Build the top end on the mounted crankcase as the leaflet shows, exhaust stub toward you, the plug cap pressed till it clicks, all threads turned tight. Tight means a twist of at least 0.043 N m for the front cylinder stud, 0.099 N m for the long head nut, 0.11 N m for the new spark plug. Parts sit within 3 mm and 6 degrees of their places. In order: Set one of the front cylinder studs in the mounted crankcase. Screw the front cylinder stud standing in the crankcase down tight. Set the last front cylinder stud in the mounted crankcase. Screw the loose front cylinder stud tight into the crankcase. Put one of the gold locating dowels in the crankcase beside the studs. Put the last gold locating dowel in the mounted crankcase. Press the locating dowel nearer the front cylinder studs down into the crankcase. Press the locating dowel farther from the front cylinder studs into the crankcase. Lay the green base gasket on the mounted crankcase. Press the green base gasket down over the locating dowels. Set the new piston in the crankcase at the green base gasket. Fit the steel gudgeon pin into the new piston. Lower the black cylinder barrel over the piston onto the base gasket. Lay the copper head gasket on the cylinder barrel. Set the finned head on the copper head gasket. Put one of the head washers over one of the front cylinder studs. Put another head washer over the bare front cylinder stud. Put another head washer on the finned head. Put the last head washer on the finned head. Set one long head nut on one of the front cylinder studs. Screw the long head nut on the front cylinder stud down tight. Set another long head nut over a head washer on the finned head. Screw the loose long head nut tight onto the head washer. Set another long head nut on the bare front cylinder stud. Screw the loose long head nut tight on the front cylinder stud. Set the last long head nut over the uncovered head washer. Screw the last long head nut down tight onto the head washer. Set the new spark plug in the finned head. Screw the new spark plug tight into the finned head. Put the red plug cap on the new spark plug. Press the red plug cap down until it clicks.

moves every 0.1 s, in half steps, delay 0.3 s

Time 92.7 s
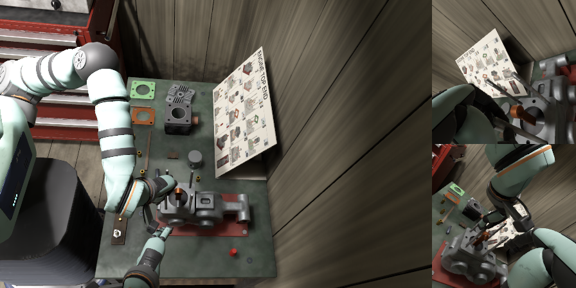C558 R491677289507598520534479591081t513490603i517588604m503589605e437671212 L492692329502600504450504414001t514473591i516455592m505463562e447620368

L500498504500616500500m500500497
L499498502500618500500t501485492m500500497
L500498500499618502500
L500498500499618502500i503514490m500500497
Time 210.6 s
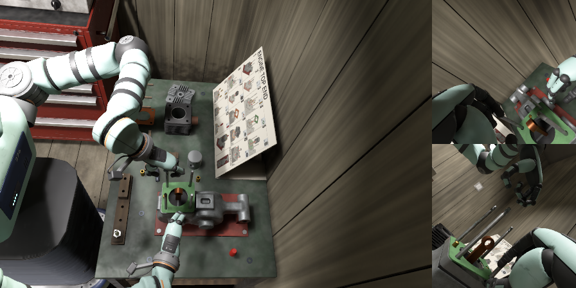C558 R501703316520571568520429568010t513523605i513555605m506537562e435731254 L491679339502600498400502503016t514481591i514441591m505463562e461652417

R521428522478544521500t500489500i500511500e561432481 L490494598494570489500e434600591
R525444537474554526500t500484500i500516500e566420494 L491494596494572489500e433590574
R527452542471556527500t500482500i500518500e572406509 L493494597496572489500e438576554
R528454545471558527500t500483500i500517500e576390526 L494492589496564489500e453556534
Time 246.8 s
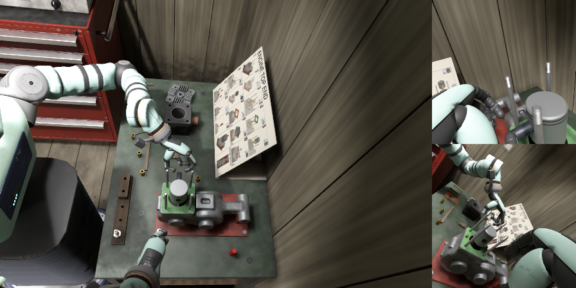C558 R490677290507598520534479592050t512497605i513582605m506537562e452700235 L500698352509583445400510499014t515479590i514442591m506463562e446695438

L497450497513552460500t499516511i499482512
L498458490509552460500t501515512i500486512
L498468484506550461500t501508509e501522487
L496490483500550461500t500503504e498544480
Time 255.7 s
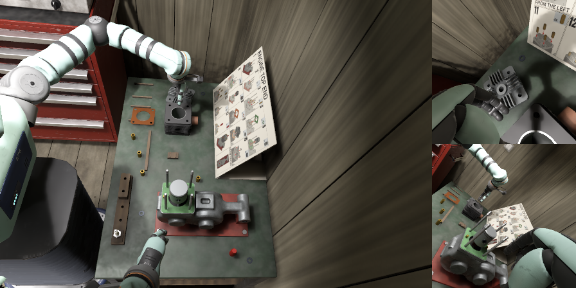C558 R490677290507598520534479592050t512497605i513582605m506537562e452700235 L495724438501592461503461408046t513490605i517431605m503431605e425674460

L495532496e504530495
L497540497
L497536497
L497530497
L499520497
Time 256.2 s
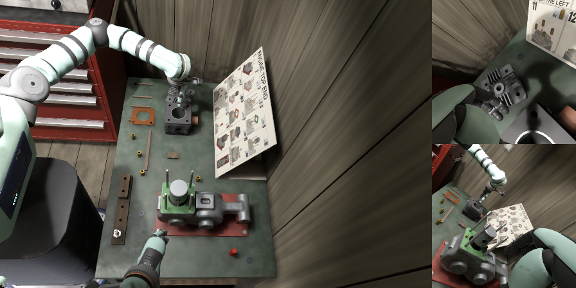C558 R490677290507598520534479592050t512497605i513582605m506537562e452700235 L495729437501592460502460408046t513490605i517431605m503431605e425679460

L498508499
L496500498
hold
Lt500497500i500503500m500503500
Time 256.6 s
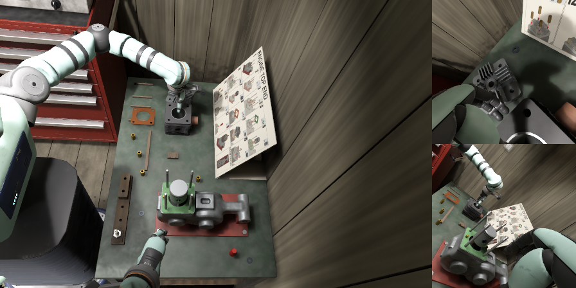C558 R490677290507598520534479592050t512497605i513582605m506537562e452700235 L495735437501592460502460408046t513490605i517431605m503431605e425682459

Lt500495500i500505500m500505500
Lm500505500
Lt500495500i500505500m500505500
Lt500496500i500505500m500505500
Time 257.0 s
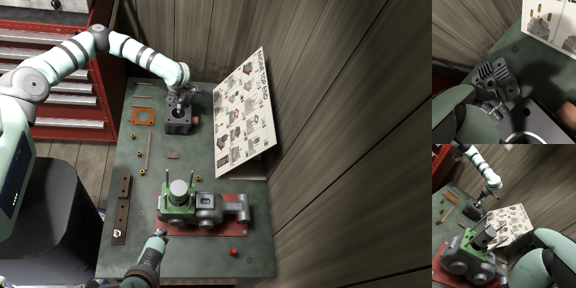C558 R490677290507598520534479592050t512497605i513582605m506537562e452700235 L495736437501592461502461408042t513488605i517434605m503434605e425681459

L498496499t500496500i500505500m500505500
Lt500495500i500505500m500505500
Lt500495500i500505500m500505500
Lt500495500i500505500m500501500
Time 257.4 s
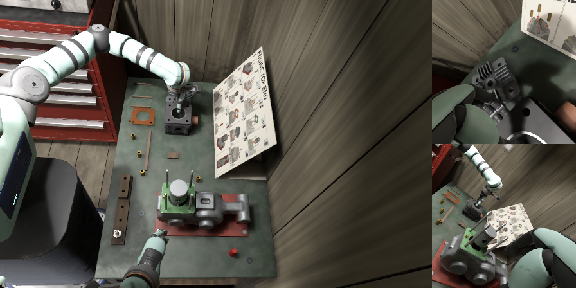C558 R490677290507598520534479592050t512497605i513582605m506537562e452700235 L495736437501592461502461408031t513483605i517440605m503440605e425681459

Lt500495500i501500500
Lt500499499i500502499m500502499
Lt502478493i500516495m500509497
Lt505460479i499530487m501517493
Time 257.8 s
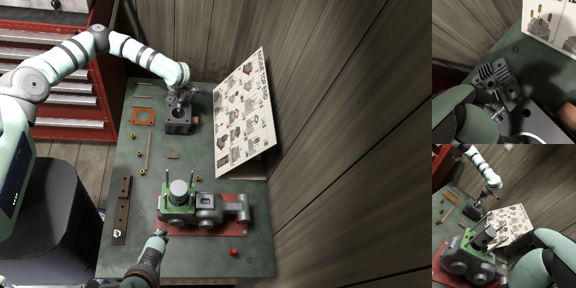C558 R490677290507598520534479592050t512497605i513582605m506537562e452700235 L495736437501592461502461408024t513478605i518442605m503442605e425681459

Lt508451465i499537479m501522490
hold
Lt509452465
hold
Lm501522489
hold
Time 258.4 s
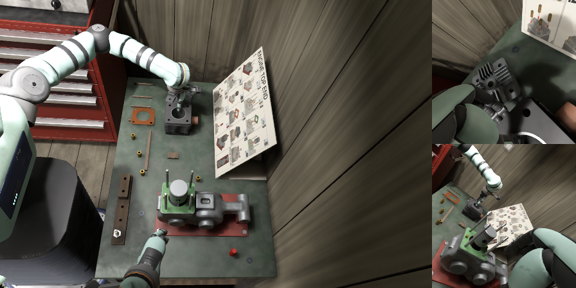C558 R490677290507598520534479592050t512497605i513582605m506537562e452700235 L495736437501592462502462408019t512476604i517445605m503443605e425681459

L499492497496500500500
L500474489496508500500
L502450479496518500500
L503430462494532499500t508453464m496521490
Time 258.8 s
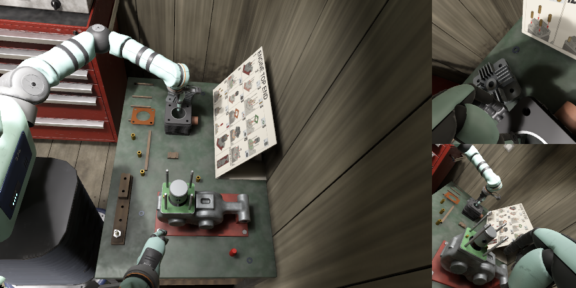C558 R490677290507598520534479592050t512497605i513582605m506537562e452700235 L494736437501593463502463407019t513476604i518445605m508443605e425681459

L501410446494544499500
L500412439496550498500
L502422440496552500500
L505432439495552502500
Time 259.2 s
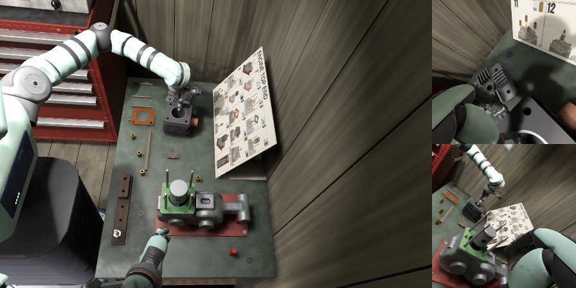C558 R491677291507598519534479592050t512497605i513582605m506537562e452700235 L496728431493593463485463408019t514475604i518445605m508443605e427677458

L505432439495552502500e530506480
L503432438495552502500e534506478
L503432438495552502500e534494476
L504430436495550502500e538488473
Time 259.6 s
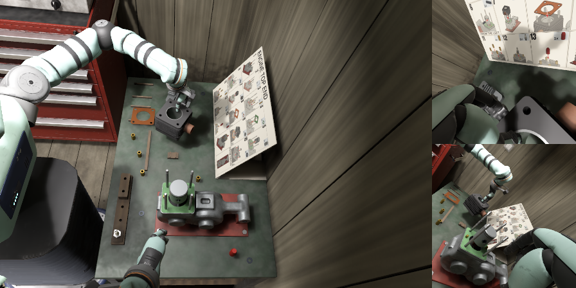C558 R491677290507598519534479592050t512497605i513582605m506537562e452700235 L496714418480593469451463421018t514475604i517445605m507443605e433675455

L502430435497550503500e539488469
L502432435497552503500e541488465
L503432438497552503500e540484463
L503434438498550506500e542482457
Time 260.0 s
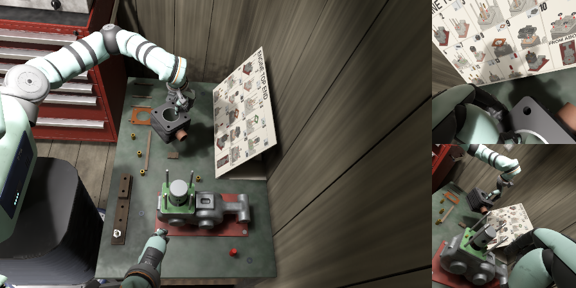C558 R491677290507598519534479592050t512497605i513582605m506537562e452700235 L497701405469593479424463446018t514475604i517444605m507443605e441673450

L501432437498550506500e537472459
L502432435498550504500e536464457
L500432435498550504500e532462457
L499432436498552506500e531460453
